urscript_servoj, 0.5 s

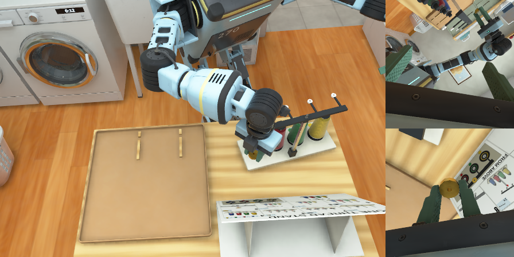R joints 137 35 -101 71 -77 95 -78, 615 -269 214, 0 -2 -100, 92 39 0, 28. L joints 116 28 -56 41 134 -105 52, 616 183 317, -27 -89 -38, 50 -46 73, 110. Torso joints 379. Base. Camera 950 -582 1008, -52 21 -83, 46 89 -6
servoj([2.3835, 0.6050, -1.7550, 1.2349, -1.3521, 1.6550, -1.3600]) # right
rq_move(189) # right
servoj([2.0277, 0.4826, -0.9847, 0.7190, 2.3424, -1.8249, 0.9092]) # left
rq_move(0) # left
set_torso([0.379])
set_base([0.000, 0.000, 0.0000])

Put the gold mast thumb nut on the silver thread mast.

servoj([2.3921, 0.4951, -1.6975, 1.1893, -1.3378, 1.7041, -1.6682]) # right
rq_move(255) # right
set_base([0.000, 0.000, 0.0001])
